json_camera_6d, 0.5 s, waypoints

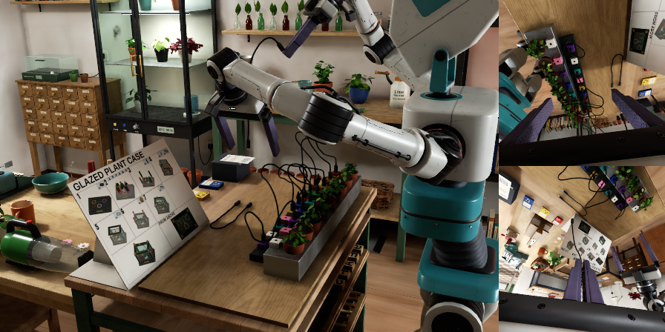R 111 -323 1491, -62 78 11, 18 27 -95, 4. L 8 -49 1345, 25 69 68, -87 -14 46, 120. Base. Camera 721, -3 -94 -33
{"right": {"position": [0.111, -0.323, 1.491], "rotation": [0.765, 0.566, 0.307, 0.178, 0.273, -0.945], "gripper": 0.004}, "left": {"position": [0.008, -0.049, 1.345], "rotation": [-0.415, 0.714, -0.564, -0.875, -0.142, 0.463], "gripper": 0.120}, "base": [0.000, 0.000, 0.000]}

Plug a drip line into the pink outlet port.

{"right": {"position": [0.151, -0.307, 1.425], "rotation": [0.739, 0.550, 0.390, 0.251, 0.313, -0.916], "gripper": 0.000}, "left": {"position": [0.009, -0.049, 1.345], "rotation": [-0.415, 0.713, -0.564, -0.875, -0.143, 0.463], "gripper": 0.120}, "base": [0.000, 0.000, 0.000]}
